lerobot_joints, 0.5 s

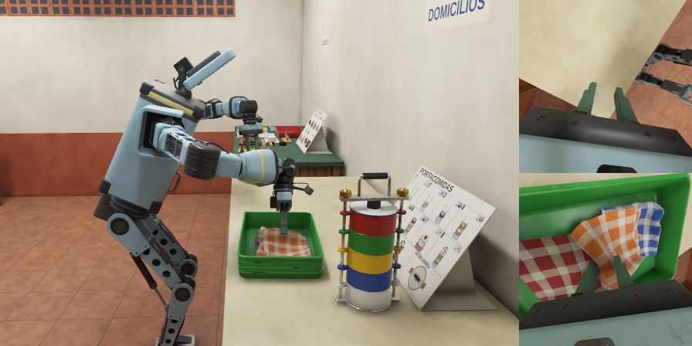R joints 104 69 -92 103 62 -97 42, 457 -503 60, -5 -46 -88, -9 -88 47, 30. L joints 116 67 -81 127 98 -82 -14, 413 242 185, 7 -25 -96, -96 -27 -1, 33. Torso joints 412. Base. Camera 264 -1730 580, 9 96 -25, 100 -9 0
{"right_j1.pos": 104.1, "right_j2.pos": 69.1, "right_j3.pos": -92.3, "right_j4.pos": 103.0, "right_j5.pos": 61.9, "right_j6.pos": -96.6, "right_j7.pos": 41.6, "right_grip.pos": 28, "left_j1.pos": 115.6, "left_j2.pos": 66.5, "left_j3.pos": -81.4, "left_j4.pos": 126.8, "left_j5.pos": 98.1, "left_j6.pos": -81.8, "left_j7.pos": -14.1, "left_grip.pos": 30, "t1.pos": 412.3, "forward.pos": 0.0, "left.pos": 0.0, "turn_left.pos": 0.0}

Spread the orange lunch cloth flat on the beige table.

{"right_j1.pos": 105.3, "right_j2.pos": 68.0, "right_j3.pos": -91.1, "right_j4.pos": 104.7, "right_j5.pos": 63.2, "right_j6.pos": -99.9, "right_j7.pos": 43.1, "right_grip.pos": 28, "left_j1.pos": 115.6, "left_j2.pos": 66.5, "left_j3.pos": -81.4, "left_j4.pos": 126.8, "left_j5.pos": 98.1, "left_j6.pos": -81.8, "left_j7.pos": -14.1, "left_grip.pos": 30, "t1.pos": 412.3, "forward.pos": -0.1, "left.pos": 0.1, "turn_left.pos": 0.0}
